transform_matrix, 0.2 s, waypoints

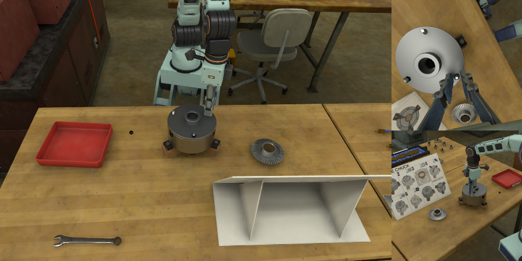R 422 149 1003, 0 0 -100, -100 8 0, 20. Base. Camera 1079 175 1583, -68 -7 -73, -16 99 6
matrix: -0.083 -0.997 0.005 0.422 -0.997 0.083 -0.001 0.149 0.001 -0.005 -1.000 1.003; gripper: 0.020
base: 0.000 0.000 0.000

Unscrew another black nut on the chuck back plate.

matrix: -0.499 -0.867 0.001 0.421 -0.867 0.499 0.000 0.149 0.000 -0.001 -1.000 1.003
